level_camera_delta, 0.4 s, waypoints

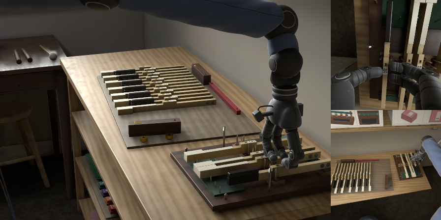R 290 646 1246, 3 100 -3, -31 4 95, 14, tips 0 -19 158, 15 17 160, -15 17 160. Base. Camera 714, 0 37 93, 100 1 0

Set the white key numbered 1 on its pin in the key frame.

R489484522500500501501t500500501i500500500m500500500 B500500500
